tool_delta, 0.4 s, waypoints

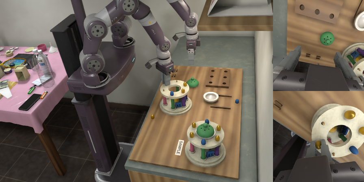R 41 805 1165, -1 100 0, 52 0 -85, 16. L 207 773 1331, 0 100 0, -25 0 -97, 94. Base. Camera 944, -8 58 81, 99 14 0

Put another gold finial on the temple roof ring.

R500500499500500500514 L500500500 B500500500
